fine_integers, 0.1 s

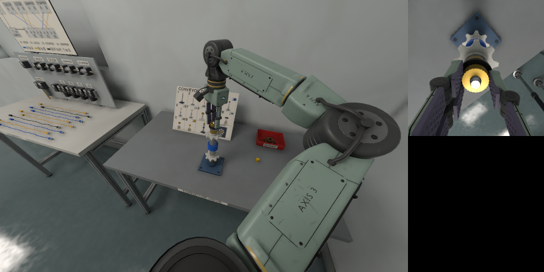R 707 -83 285, 0 0 -100, -90 -44 0, 30. Base. Camera 241 -6 604, 76 -5 -65, -7 -100 0
70736,-8261,28505,26632,-16663,10,2995,0,0,0

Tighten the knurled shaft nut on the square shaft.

70748,-8286,28522,21710,-22705,10,2023,7,-5,-2
